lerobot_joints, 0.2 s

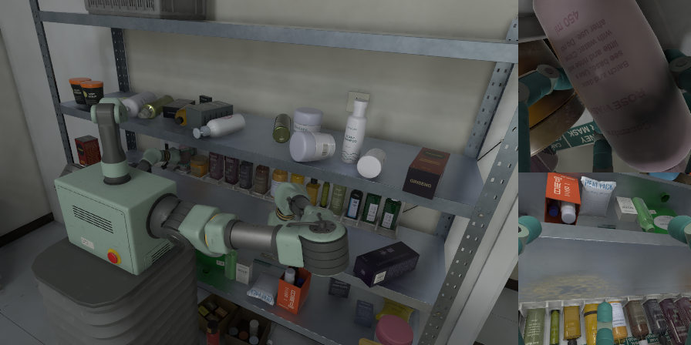R joints 25 105 -26 139 117 -67 -15, 330 -355 1099, 29 25 -92, 22 92 32, 118, tips 0 -67 147, 58 33 147, -58 34 147. L joints 45 26 -3 63 63 -49 -107, 788 386 1061, 94 -17 -30, 19 98 2, 65, tips 0 59 146, 26 -20 145, -24 -17 145. Torso joints 452. Base. Camera -478 -666 1766, 81 39 -44, 46 -89 5
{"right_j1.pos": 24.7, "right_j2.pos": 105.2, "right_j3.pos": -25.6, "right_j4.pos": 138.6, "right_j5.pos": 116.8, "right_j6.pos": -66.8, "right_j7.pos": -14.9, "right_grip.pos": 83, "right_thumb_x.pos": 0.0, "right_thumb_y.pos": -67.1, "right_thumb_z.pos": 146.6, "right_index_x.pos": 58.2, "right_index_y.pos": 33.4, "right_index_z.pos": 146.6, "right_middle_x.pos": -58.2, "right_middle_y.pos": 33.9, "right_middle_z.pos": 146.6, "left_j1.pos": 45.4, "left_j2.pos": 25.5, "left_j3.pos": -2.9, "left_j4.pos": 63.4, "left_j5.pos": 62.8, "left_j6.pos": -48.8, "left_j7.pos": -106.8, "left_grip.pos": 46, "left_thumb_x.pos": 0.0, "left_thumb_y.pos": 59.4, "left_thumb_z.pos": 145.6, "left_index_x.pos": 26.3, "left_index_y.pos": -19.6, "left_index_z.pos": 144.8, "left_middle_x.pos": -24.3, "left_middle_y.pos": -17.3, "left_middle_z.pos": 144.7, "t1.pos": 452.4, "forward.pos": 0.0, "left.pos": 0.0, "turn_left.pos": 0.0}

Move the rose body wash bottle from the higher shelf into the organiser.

{"right_j1.pos": 24.9, "right_j2.pos": 105.3, "right_j3.pos": -25.9, "right_j4.pos": 138.6, "right_j5.pos": 116.7, "right_j6.pos": -66.6, "right_j7.pos": -15.1, "right_grip.pos": 83, "right_thumb_x.pos": 0.0, "right_thumb_y.pos": -67.4, "right_thumb_z.pos": 146.6, "right_index_x.pos": 58.7, "right_index_y.pos": 33.7, "right_index_z.pos": 146.3, "right_middle_x.pos": -58.9, "right_middle_y.pos": 34.2, "right_middle_z.pos": 146.1, "left_j1.pos": 45.1, "left_j2.pos": 25.5, "left_j3.pos": -3.0, "left_j4.pos": 63.0, "left_j5.pos": 63.1, "left_j6.pos": -48.0, "left_j7.pos": -107.7, "left_grip.pos": 35, "left_thumb_x.pos": 0.0, "left_thumb_y.pos": 15.7, "left_thumb_z.pos": 136.7, "left_index_x.pos": 11.6, "left_index_y.pos": 11.2, "left_index_z.pos": 131.8, "left_middle_x.pos": -19.8, "left_middle_y.pos": 9.2, "left_middle_z.pos": 136.6, "t1.pos": 452.5, "forward.pos": 0.0, "left.pos": -0.1, "turn_left.pos": 0.0}
